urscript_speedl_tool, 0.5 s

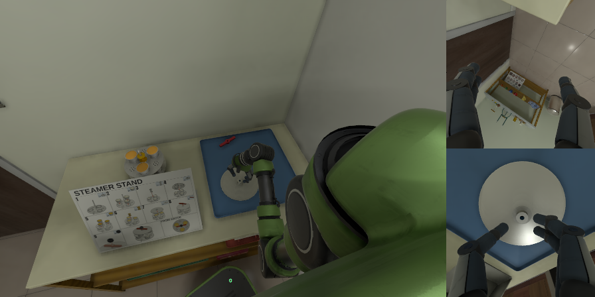R 81 803 466, 0 100 0, 91 0 -41, 41, tips 0 -29 145, 12 29 147, -12 29 146. L -760 700 24, -53 81 25, 31 46 -83, 126, tips 0 75 145, 12 -74 147, -12 -74 147. Base. Head -33 51. Camera 869, 0 78 62, 100 0 0

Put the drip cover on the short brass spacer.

speedl(in_tool([0.000, 0.001, 0.001, 0.00, 0.00, 0.00]), a=5) # right
rq_move(172) # right
set_thumb([0.000, 0.000, 0.000]) # right
set_index([0.000, 0.000, 0.000]) # right
set_middle([0.000, 0.000, 0.000]) # right
speedl(in_tool([0.000, 0.000, 0.000, 0.00, 0.00, 0.00]), a=5) # left
rq_move(0) # left
set_thumb([0.000, 0.000, 0.000]) # left
set_index([0.000, 0.000, 0.000]) # left
set_middle([0.000, 0.000, 0.000]) # left
set_base([0.000, 0.000, 0.000])
set_head([0.00, 0.00])
